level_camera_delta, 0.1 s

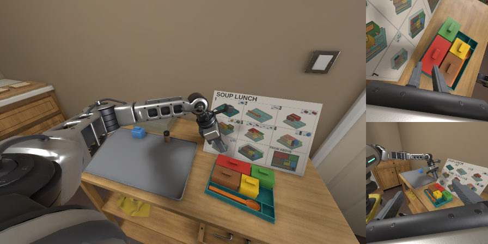R 372 157 -41, -61 15 78, 75 -21 62, 110. L 153 378 392, 51 86 -4, -9 1 -100, 24. Base. Head 37 34. Camera 1304, 0 56 83, 100 0 0

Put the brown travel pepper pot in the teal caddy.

R500500500 L443500529500480500526 B500500500 E499500
